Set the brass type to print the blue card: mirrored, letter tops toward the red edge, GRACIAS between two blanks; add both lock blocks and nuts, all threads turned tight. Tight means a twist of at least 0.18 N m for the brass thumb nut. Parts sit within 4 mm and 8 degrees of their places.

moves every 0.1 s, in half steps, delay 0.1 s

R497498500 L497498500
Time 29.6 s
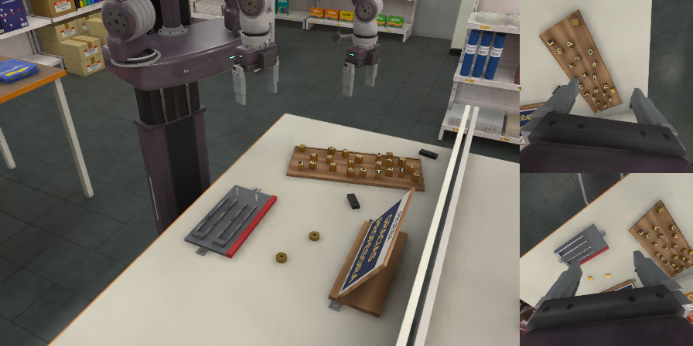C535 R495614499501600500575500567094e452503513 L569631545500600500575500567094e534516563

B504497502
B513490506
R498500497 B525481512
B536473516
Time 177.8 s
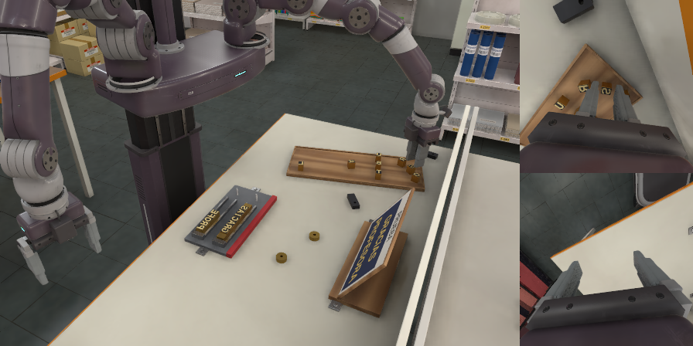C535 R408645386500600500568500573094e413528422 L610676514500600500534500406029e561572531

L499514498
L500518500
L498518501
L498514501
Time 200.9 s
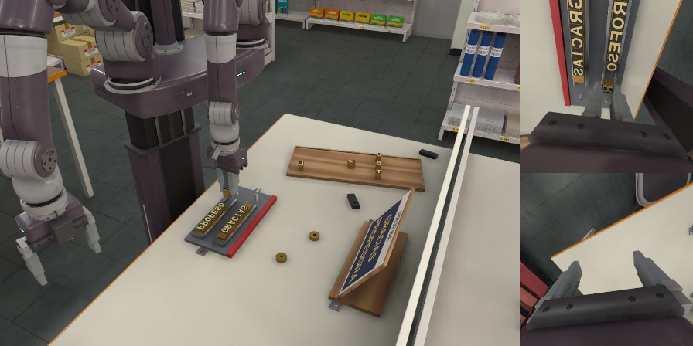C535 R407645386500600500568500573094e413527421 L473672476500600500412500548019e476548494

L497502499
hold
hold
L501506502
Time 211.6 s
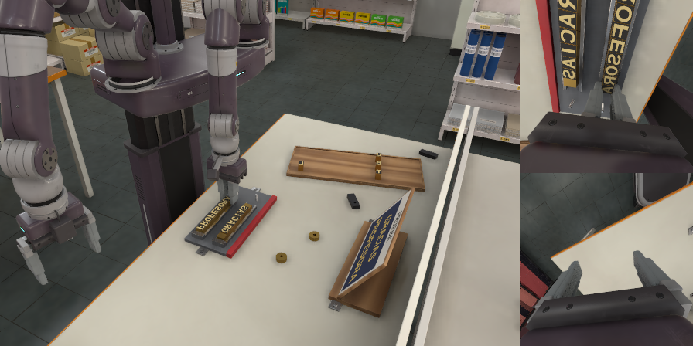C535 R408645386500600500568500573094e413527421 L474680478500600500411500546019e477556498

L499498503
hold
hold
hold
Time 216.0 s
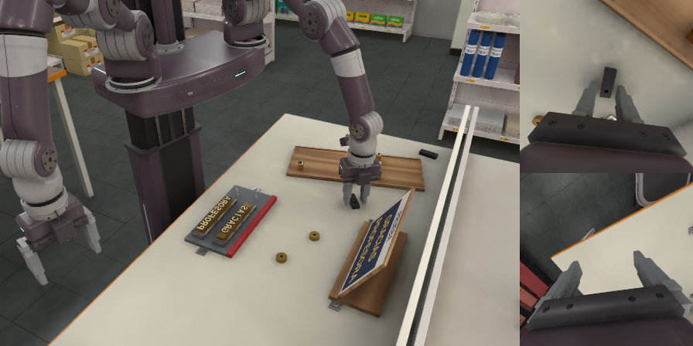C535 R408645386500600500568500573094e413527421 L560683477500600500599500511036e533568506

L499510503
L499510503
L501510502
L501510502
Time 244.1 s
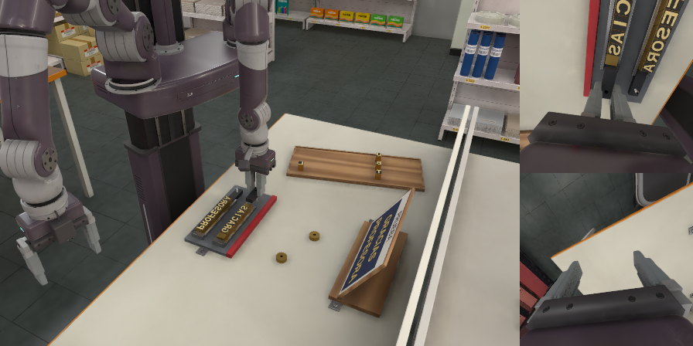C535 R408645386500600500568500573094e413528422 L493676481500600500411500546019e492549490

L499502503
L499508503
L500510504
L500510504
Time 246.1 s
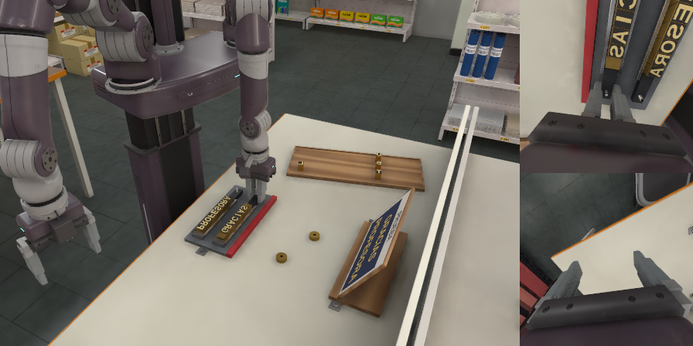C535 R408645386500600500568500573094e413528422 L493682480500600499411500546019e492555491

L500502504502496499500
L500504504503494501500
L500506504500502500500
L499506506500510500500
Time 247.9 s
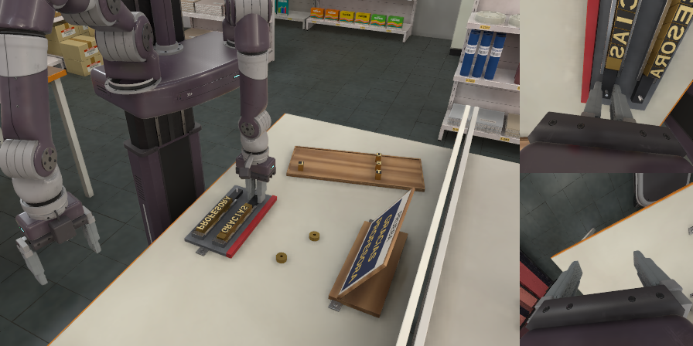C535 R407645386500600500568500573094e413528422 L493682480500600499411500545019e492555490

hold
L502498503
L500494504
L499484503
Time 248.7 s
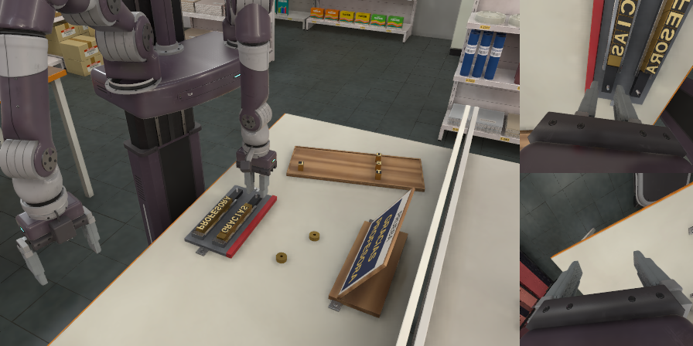C535 R408645386500600500568500573094e413528422 L494673479500600499410500544030e493548490

L535486469
L527496479
hold
L501498502500500500500
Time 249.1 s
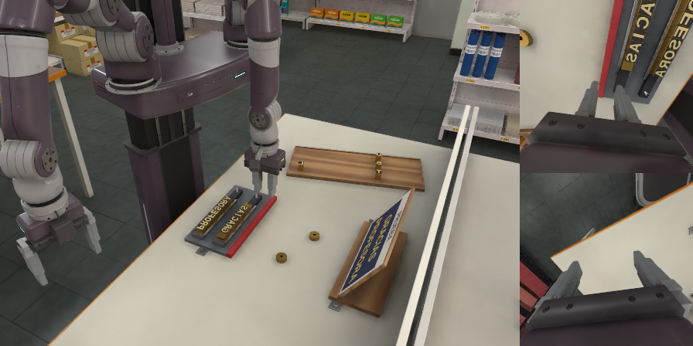C535 R408645386500600500568500573094e413528422 L499673475500600500410500544030e498546485

hold
hold
hold
L506500499500500500511
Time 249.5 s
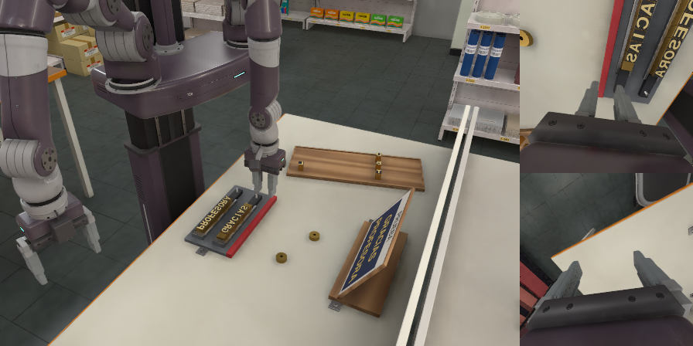C535 R408645386500600500568500573094e413528422 L499673475500600500410500544030e498546484

Re500502500 L528500476e521504492
L552498454e536508494
L573498436
L588498429
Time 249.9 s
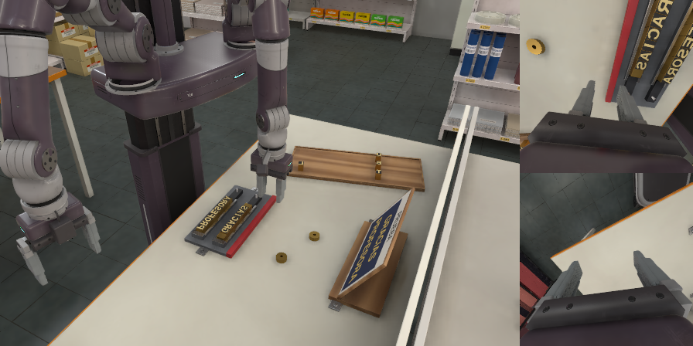C535 R408645386500600500568500573094e413528422 L510673464499600500410499544041e505548483

L578500433
L571502435499500498500
L567512437
L563524442
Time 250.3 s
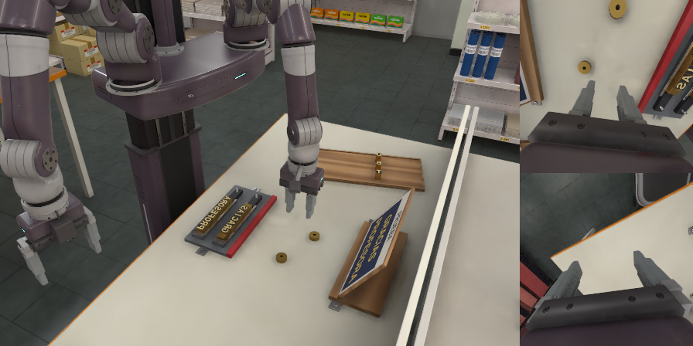C535 R408645386500600500568500573094e413528422 L524674451500600501410499544041e513555483

L548528459
L529524475
L511516491
hold
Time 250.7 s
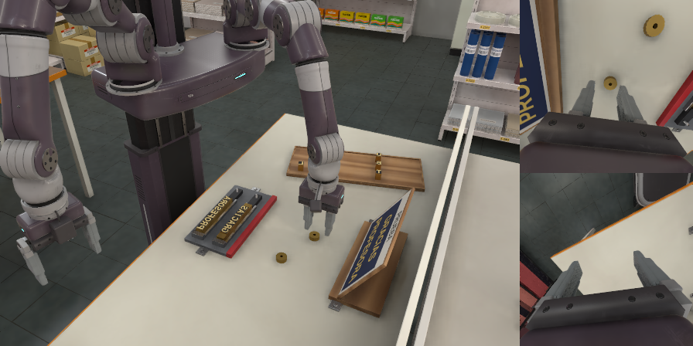C535 R408645386500600500568500573094e413528422 L531679445500600501410499544041e517565482

L498498501
hold
hold
hold
hold
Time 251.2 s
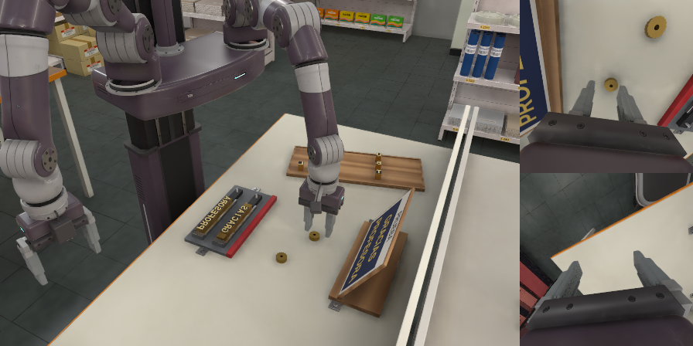C535 R408645386500600500568500573094e413528422 L531679445500600500410500544041e517565482

L500498504
hold
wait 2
L498500504
L493502504500502500500
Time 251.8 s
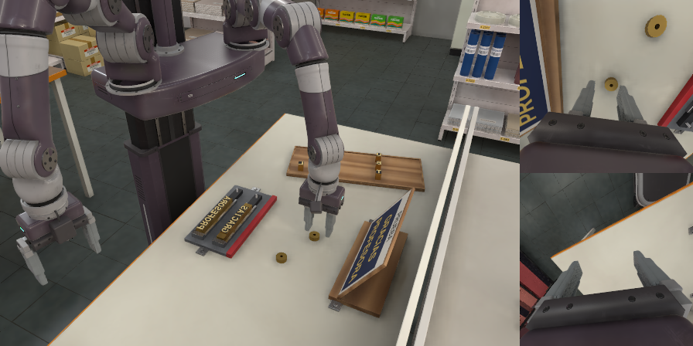C535 R408645386500600500568500573094e413528422 L531679445500600500410500544041e517565482

L491504505
L491504505
L493504504
L495504503
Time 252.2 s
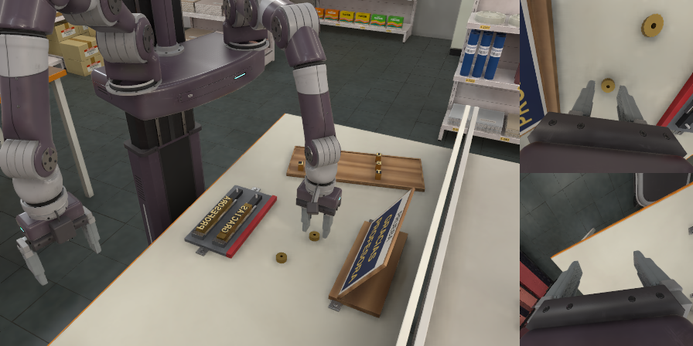C535 R408645386500600500568500573094e413528422 L529681445500600500411500545041e516565482

L498506504
L500510504
L500510504
L499508503
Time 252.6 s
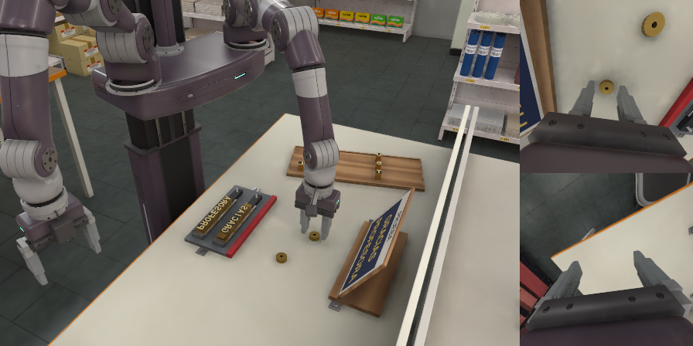C535 R408645386500600500568500573094e413528422 L529683446500600500411500545041e516567482

L498508501
L499510503
L499510503
L501510502
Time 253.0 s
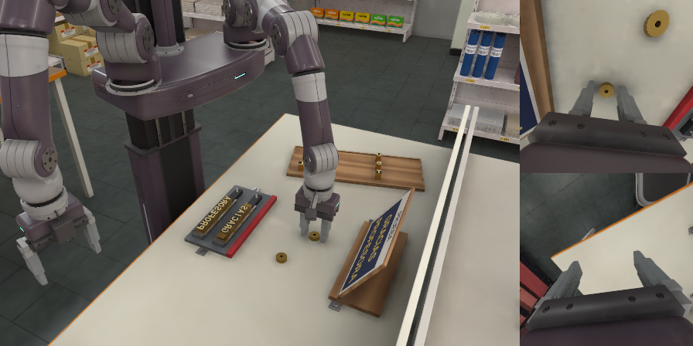C535 R408645386500600500568500573094e413528422 L529685446500600500411500545041e516570482

L501510502
L499498503
hold
hold
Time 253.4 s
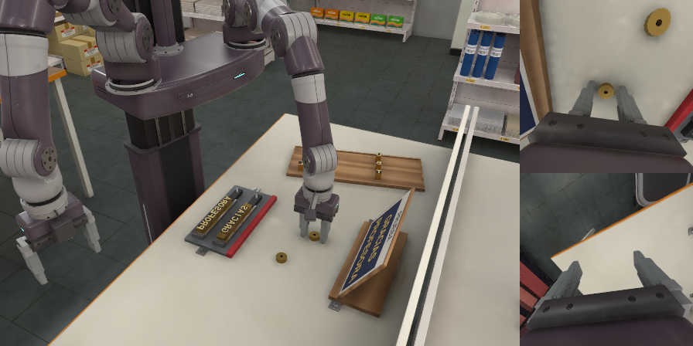C535 R408645386500600500568500573094e413528422 L529686445500600500411500545041e516570482

hold
hold
hold
L502498503
L502498503500500500460
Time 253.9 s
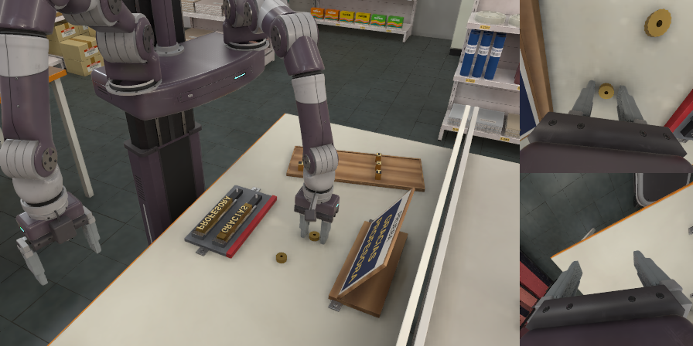C535 R408645386500600500568500573094e413528422 L529686445500600500411500545041e516570482

L500498504500500500460
L499498503500500500475
hold
L499496503
L499484503
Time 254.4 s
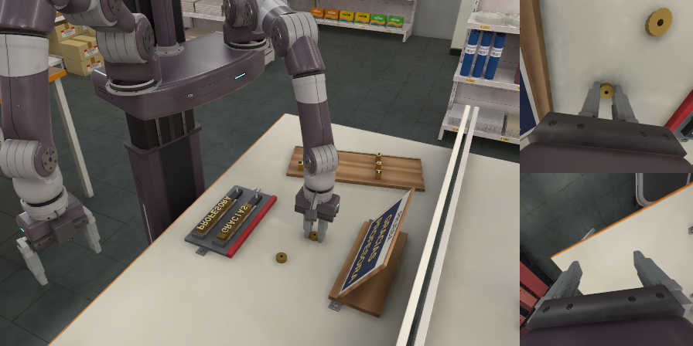C535 R408645386500600500568500573094e413528422 L529686446500600500411500545024e516570482

L499472503
L497458507
L490448513500498500500
L473450528500494500500
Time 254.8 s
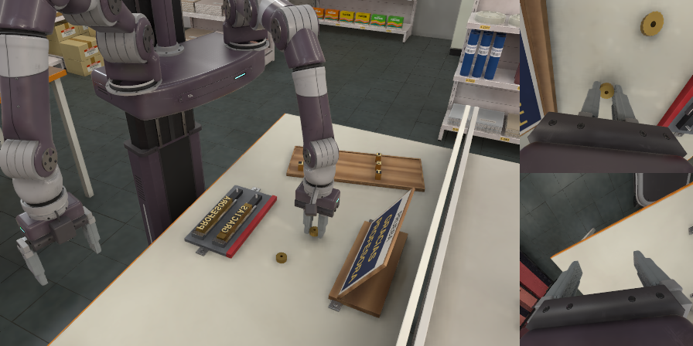C535 R408645386500600500568500573094e413528422 L528679446500600500411500545024e515561482

L455462544500490500500
L441478557500488500500
L435492566501486502500
L433498567501486502500
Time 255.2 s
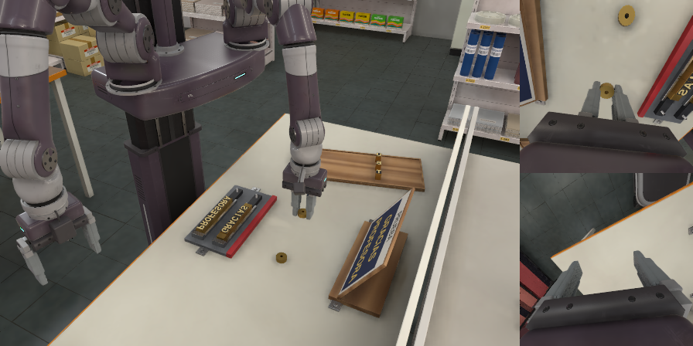C535 R408645386500600500568500573094e413528422 L518672456501600499407501538024e509550483

L435498566501486502500
L434498564501486502500
L436500563500486500500
Re498502497 L443502556500486500500e457498506
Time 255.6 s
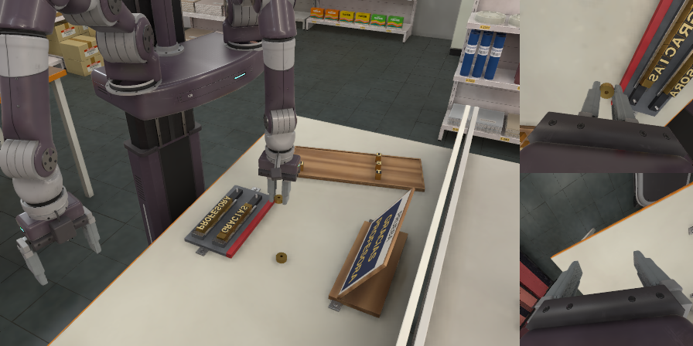C535 R408645386500600500568500573094e413528422 L504672470500600500404500528024e501546483

Re498502497 L449506550500488500500e459506525
Re498502497 L461510540501492502500e465512535
Re498502497 L475512527501494502500e477514528
Re498500497 L486508516e488510515
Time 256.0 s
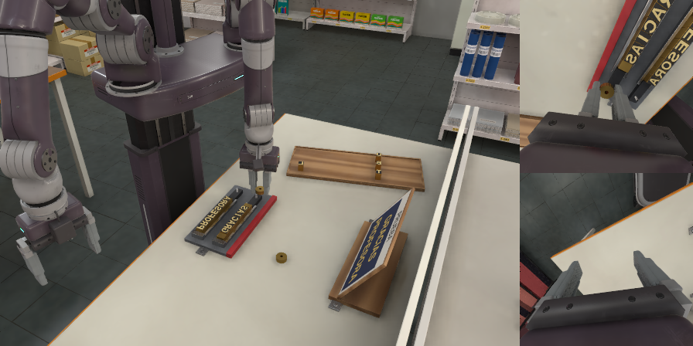C535 R407645386500600500568500573094e413528422 L493675480500600500402500519024e493548489

hold
hold
hold
hold
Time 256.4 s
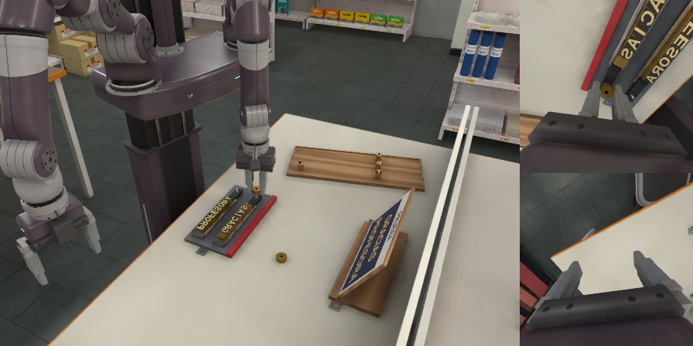C535 R408645386500600500568500573094e413528422 L493675480500600500402500519024e493549490

L499500503
L499502503
L500504500
L500508500
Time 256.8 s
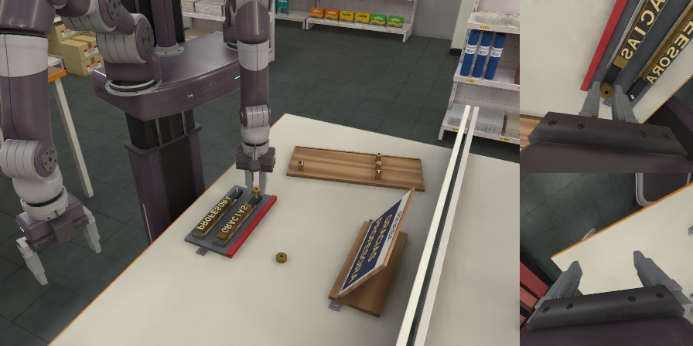C535 R408645386500600500568500573094e413528422 L493676480500600500402500519024e493550491

L499510503
L499510503
L499510506
hold
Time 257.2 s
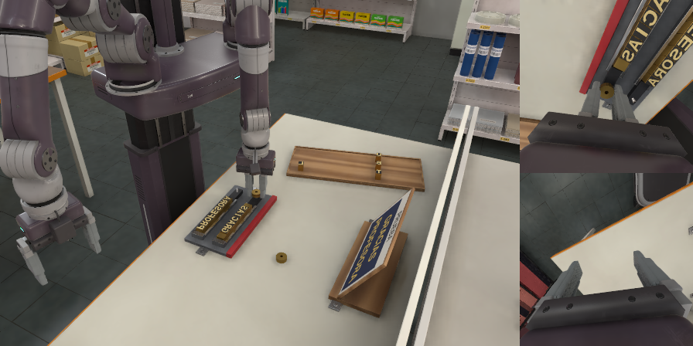C535 R408645386500600500568500573094e413528422 L493678480500600500402500519024e493551491

L499498503
hold
hold
L500498504
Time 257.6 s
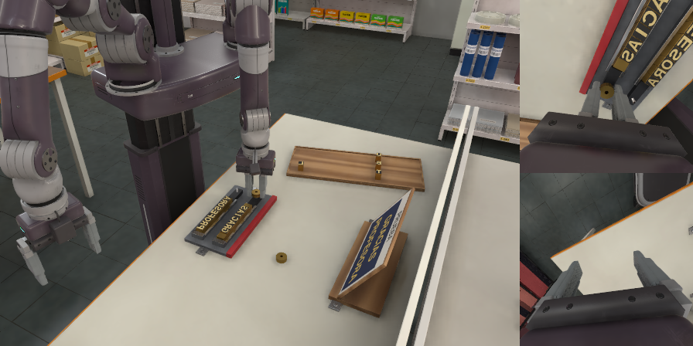C535 R408645386500600500568500573094e413528422 L493678480500600500402499519024e492551491

hold
hold
L499500503500544500504
Re497502499 L499500503500590500500e498500489
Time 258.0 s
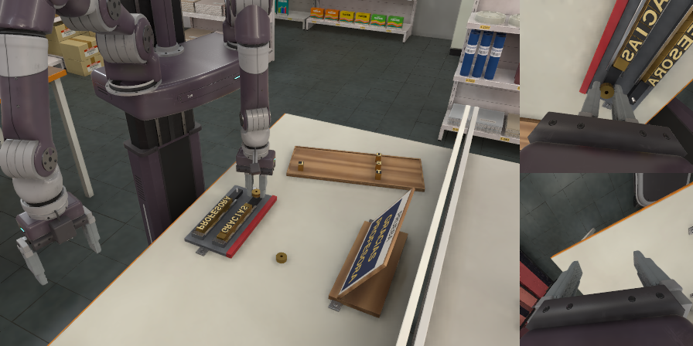C535 R408645386500600500568500573094e413528422 L493678480500600500405500532024e492551491

L500498504498608501500
Re499502498 L499500503498610501500e499502510
Re501502497 L499500503500608500500e498506527
L500500504501606502500e497504518
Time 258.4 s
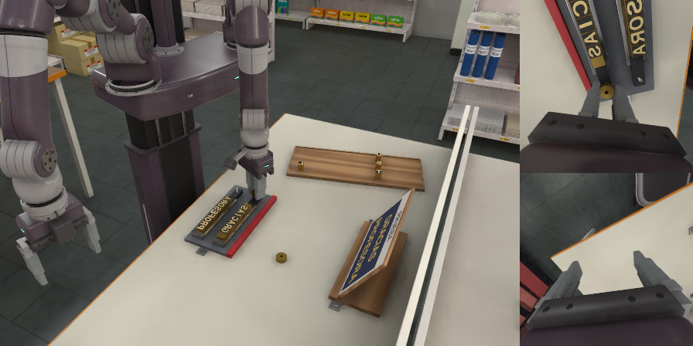C535 R408645386500600500568500573094e413528421 L493678480500600500459500591024e492552492

L500500504501604502500
L501498502499604503500
L500498500499604503500e501496490
Re497502499 L501498502501604502500e499502503
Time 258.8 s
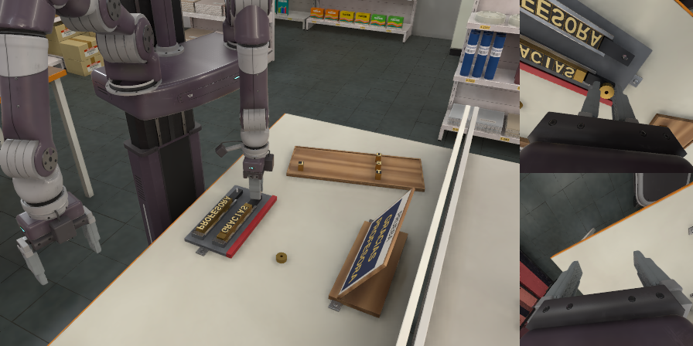C535 R408645386500600500568500573094e413528422 L493678480500600500536500593024e492551491

L499498503500582500500
L499498503498554501500
L500500504500538500500
L501498502500536500500
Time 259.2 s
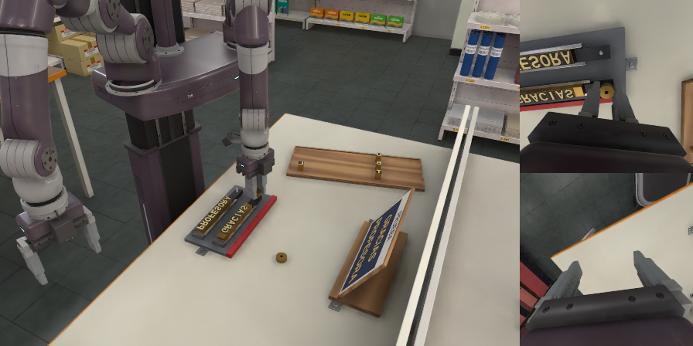C535 R408645386500600500568500573094e413528422 L493678480500600500575500566024e492552491

L500498500500536500500
L499498503500538500500
L499498503501562502500
L499498503499590503500
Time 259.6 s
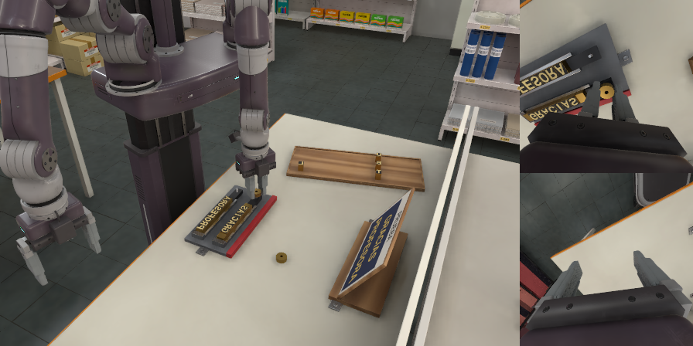C535 R408645386500600500568500573094e413528422 L493678480500600500594500535024e492551489

L501500502498604501500
L501498502500606500500
L502498503500608500500
L501500502500604500500
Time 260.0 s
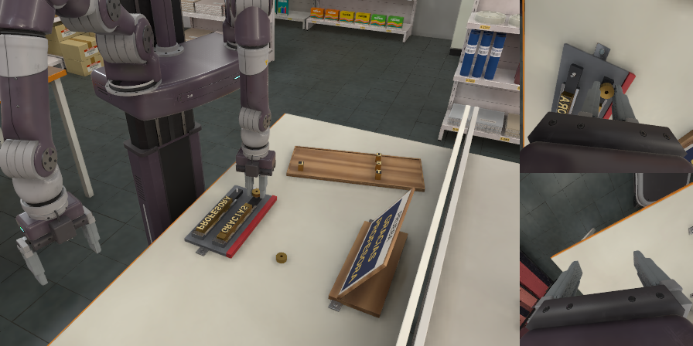C535 R408645386500600500568500573094e413528422 L493678480499600500590501456024e493551489

L501500502499578498500
L500500504500552500500
L500500504500538500500
L499500503500536500500
